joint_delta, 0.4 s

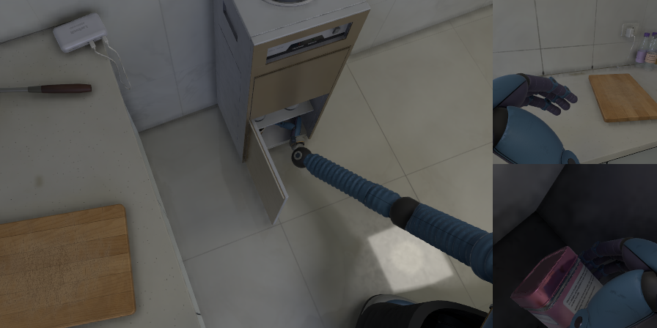R joints 51 22 -1 43 88 40 31, 896 -727 126, 96 -27 -8, -27 -96 0, 101, tips 15 -9 144, 23 107 143, 6 106 142, -11 103 137. L joints 145 46 -59 127 69 -113 129, 636 150 1063, 58 -41 -70, -66 -75 -11, 116, tips 15 27 139, 23 -111 142, 6 -111 142, -11 -112 137. Torso joints 9. Camera 741 131 1854, 10 -32 -94, -92 -40 4

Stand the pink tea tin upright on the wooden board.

R522501498466493506512502t500494498i499497499m500496499r500495500
